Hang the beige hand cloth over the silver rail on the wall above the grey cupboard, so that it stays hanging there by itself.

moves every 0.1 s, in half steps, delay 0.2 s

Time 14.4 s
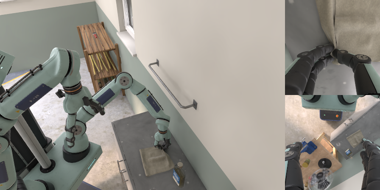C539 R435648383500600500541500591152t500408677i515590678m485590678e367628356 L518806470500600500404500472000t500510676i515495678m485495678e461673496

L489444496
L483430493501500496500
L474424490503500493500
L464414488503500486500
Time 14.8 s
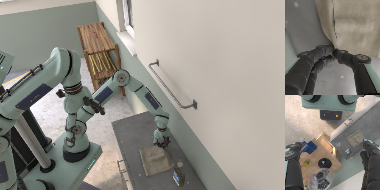C539 R436648383500600500541500591152t500408677i515590678m485590678e367628356 L517797469500600500404501472000t500510676i515495678m485495678e458669496

L456404487505498483500
L455400488506498479500
L459400490507498477500
L464398494508498475500
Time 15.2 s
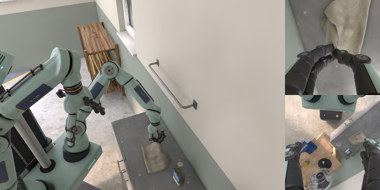C539 R436648383500600500541500591152t500408677i515590678m485590678e367628356 L509779467512599503405512471000t500510676i515495678m485495678e444652493

L465396495510496474500
L469396496511496472500
L473396498510498470500
L477396499510498470500
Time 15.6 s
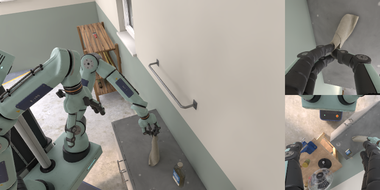C539 R436648383500600500541500591152t500408677i515590678m485590678e367628356 L503760466528596509409529471000t500510676i515495678m485495678e421636488

L480394503511496472500
L486394503510498474500e396482475
L492394503510498476500e401488473
L496394505510498476500e411494475
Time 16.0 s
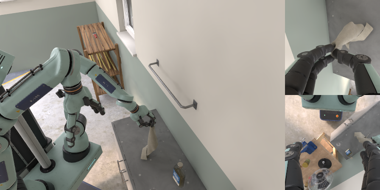C539 R436648383500600500541500591152t500408677i515590678m485590678e367628356 L498738466548586516418551472000t500510676i515495678m485495678e397628483

L498394506510498476500
L497398507509498478500
L500406506506498479500
L500422504506498481500
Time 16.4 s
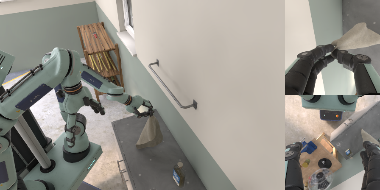C539 R436648383500600500541500591152t500408677i515590678m485590678e367628356 L497712468564574523431568475000t500510676i515495678m485495678e377627478

L500444504505498487500
L499470502505498493500
hold
hold
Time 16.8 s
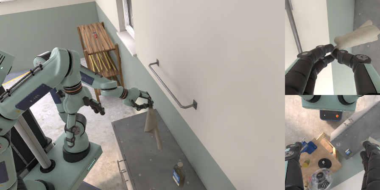C539 R436648383500600500541500591152t500408677i515590678m485590678e367628356 L497697469571565527439576477000t500510676i515495678m485495678e367627476

hold
hold
hold
hold
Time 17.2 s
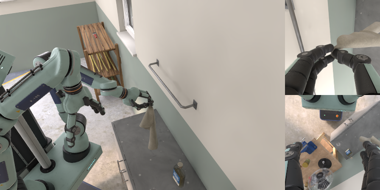C539 R436648383500600500541500591152t500408677i515590678m485590678e367628356 L497697469572564527440577478000t500510676i515495678m485495678e366627476

hold
hold
hold
hold
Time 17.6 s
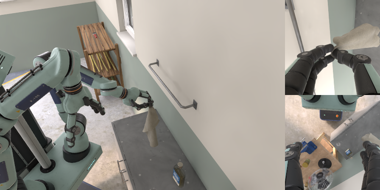C539 R436648383500600500541500591152t500408677i515590678m485590678e367628356 L497697469571564527440577477000t500510676i515495678m485495678e366627476

hold
hold
hold
hold
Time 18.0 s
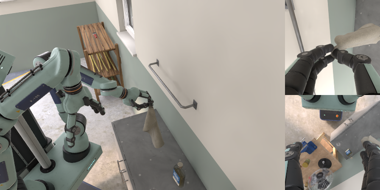C539 R436648383500600500541500591152t500408677i515590678m485590678e367628356 L497697469571564527440577477000t500510676i515495678m485495678e366627476

hold
hold
hold
hold
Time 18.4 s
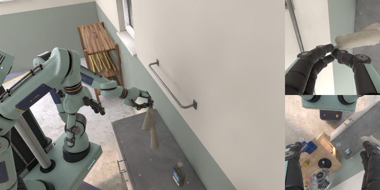C539 R436648383500600500541500591152t500408677i515590678m485590678e367628356 L497697469571564527440577477000t500510676i515495678m485495678e366627476

hold
hold
hold
hold
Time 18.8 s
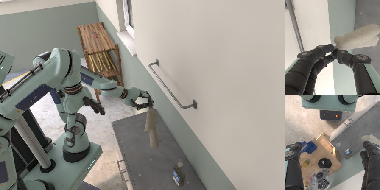C539 R436648383500600500541500591152t500408677i515590678m485590678e367628356 L497697469571564527440577477000t500510676i515495678m485495678e366627476

hold
hold
hold
hold
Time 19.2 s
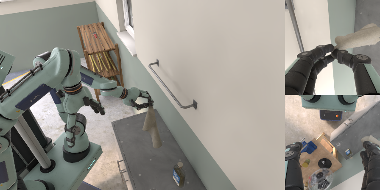C539 R436648383500600500541500591152t500408677i515590678m485590678e367628356 L497697469571564527440577477000t500510676i515495678m485495678e366627476

hold
hold
hold
hold
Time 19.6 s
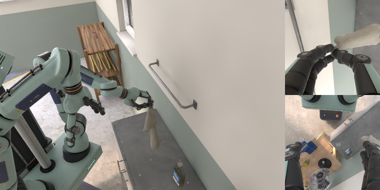C539 R436648383500600500541500591152t500408677i515590678m485590678e367628356 L497697469571564527440577477000t500510676i515495678m485495678e366627476

hold
hold
hold
hold
